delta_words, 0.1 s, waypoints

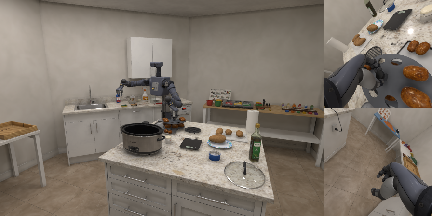R -586 427 2633, 0 100 1, -50 0 -87, 22, tips 15 21 124, 15 73 126, 7 43 74, -10 40 66, -21 39 59. L 137 584 2071, -1 100 -1, -76 0 65, 23, tips 13 -25 125, 24 -63 126, 7 -64 126, -10 -40 66, -21 -39 59. Base. Camera 715, 0 22 97, 100 0 0

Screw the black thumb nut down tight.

R near 1 ccw 1 open 1t500500500i500500500m500500500r500500500l500500499 L left 2 down 1 near 1 tipaway 1 ccw 5 tipright 1 close 15t503488497i499500499m500501498r500500497l500500498 B500500500
